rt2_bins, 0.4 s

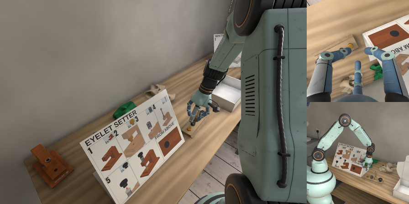R 309 -316 957, 7 20 -98, 75 63 18, 38, tips 0 -27 147, 23 14 146, -23 13 146. Base. Camera 78 218 1503, 53 -56 -64, -72 -69 1

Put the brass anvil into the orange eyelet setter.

0 137 117 92 97 138 141 186 128 128 128 128 128 128 128 128 128 128 128 128
